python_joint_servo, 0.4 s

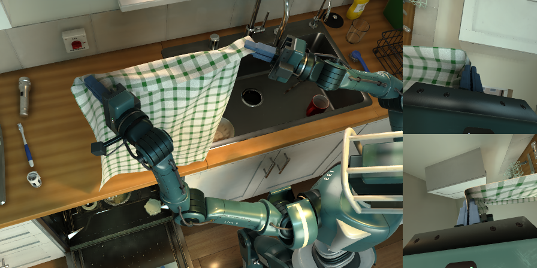R joints 141 -12 -76 56 73 -33 -35, 386 293 1538, 55 83 11, 2 11 -99, 2. L joints 135 66 -50 60 51 -78 81, 384 667 1532, 91 42 -2, 4 -5 100, 2. Torso joints 367. Camera -150 671 2241, 43 -24 -87, -33 -94 9
right.servo_j([2.462, -0.218, -1.322, 0.972, 1.282, -0.582, -0.605])
right.gripper.move(0.002)
left.servo_j([2.362, 1.154, -0.874, 1.053, 0.897, -1.356, 1.412])
left.gripper.move(0.002)
torso.move(0.367)

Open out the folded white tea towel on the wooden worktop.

right.servo_j([2.488, -0.269, -1.275, 0.835, 1.398, -0.615, -0.816])
right.gripper.move(0.000)
left.servo_j([2.358, 1.151, -0.864, 1.047, 0.883, -1.342, 1.463])
left.gripper.move(0.000)
